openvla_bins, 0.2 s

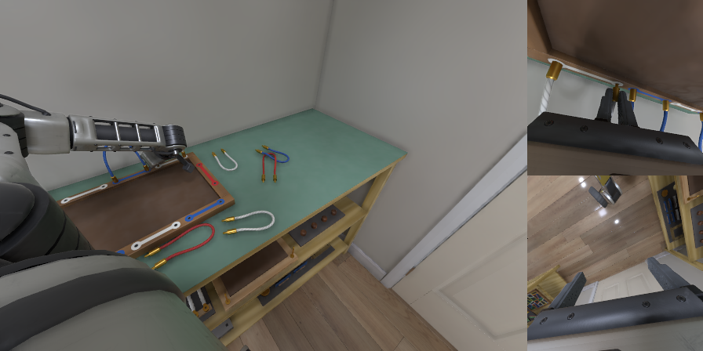R 387 211 131, 0 75 66, -34 -62 70, 110. L -363 -50 671, -61 22 76, -57 55 -61, 11. Base. Head 35 41. Camera 1299, 0 -75 -66

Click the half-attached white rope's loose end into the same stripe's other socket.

128 128 128 128 128 128 255 128 130 130 126 130 128 0 128 128 128 128 128
